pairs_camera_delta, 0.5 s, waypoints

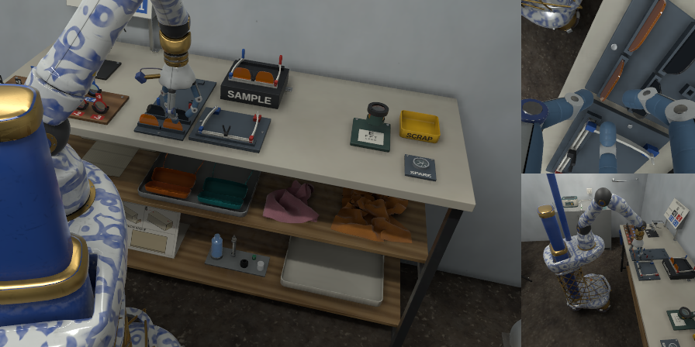R -217 -159 1322, -6 78 63, 22 -60 77, 34, tips 0 -25 147, 22 13 146, -22 12 146. Base. Camera 798, 7 -77 -63

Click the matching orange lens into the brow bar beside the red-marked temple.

position x=-17 y=+11 z=+9 rotation rx=+0.0 ry=-0.5 rz=+0.1 thumb thumb_x=+0 thumb_y=+0 thumb_z=+0 index index_x=+0 index_y=+0 index_z=+0 middle middle_x=+0 middle_y=+0 middle_z=+0 | base forward=+0 left=+0 turn_left=+0.0
